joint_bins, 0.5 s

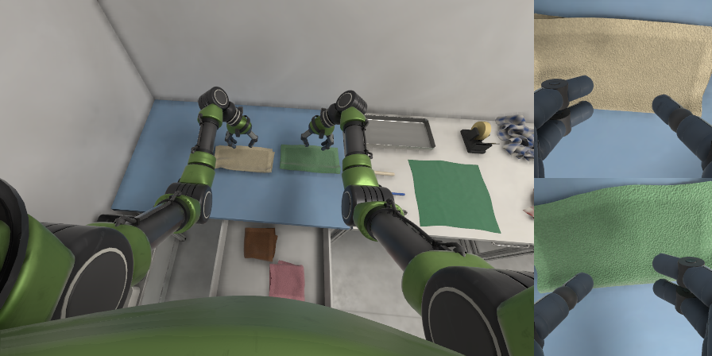R joints -2 32 61 40 -92 94, 660 -133 912, 0 1 -100, 0 -100 -1, 48, tips 0 -33 145, 12 32 147, -12 32 147. L joints 1 27 70 40 -96 93, 633 161 913, 0 0 -100, 0 -100 0, 48, tips 0 33 145, 12 -32 146, -12 -32 147. Torso joints 707. Base. Head 6 63. Camera 98 6 1692, 45 5 -89, 10 -99 0

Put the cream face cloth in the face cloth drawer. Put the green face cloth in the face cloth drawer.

125 135 83 129 159 105 98 128 128 128 128 128 128 128 128 128 127 129 93 127 156 108 96 128 128 128 128 128 128 128 128 128 128 128 128 128 128 128
